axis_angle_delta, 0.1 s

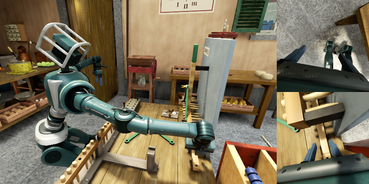R 458 -661 59, 36 32 -88, 69 -73 2, 42. L 298 280 174, 0 0 -100, 0 -100 0, 110. Base. Camera -45 -971 571, 48 79 -37, 85 -52 -1

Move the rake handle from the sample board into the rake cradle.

right position: 0.3 0.2 -2.1; rotation: 0.00 0.00 1.00 0.5
base: 0.0 0.0 0.0
